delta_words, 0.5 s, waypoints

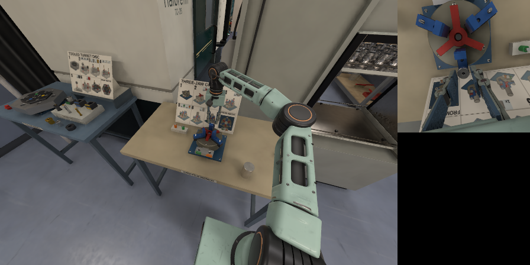R 84 519 592, 0 100 0, -98 0 18, 32. Base. Head 17 47. Camera 660, 0 73 69, 100 0 0

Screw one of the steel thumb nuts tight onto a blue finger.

R down 3 ccw 24
